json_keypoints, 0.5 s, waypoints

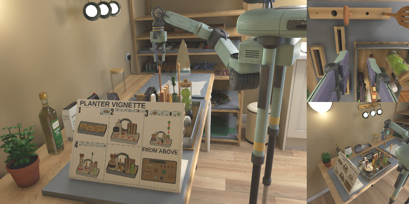R 726 -51 314, -4 9 -100, -94 -34 0, 30. Base. Camera -116 1152 625, 56 -74 -37, -81 -58 -7
{"arm": {"points": [730.2, -62.1, 433.2, 749.1, -42.5, 313.7, 702.2, -59.6, 313.9]}, "base": [0.0, 0.0, 0.000]}

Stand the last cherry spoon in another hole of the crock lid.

{"arm": {"points": [773.6, -115.7, 409.3, 793.4, -97.0, 289.8, 746.5, -114.2, 289.8]}, "base": [0.0, 0.1, 0.000]}
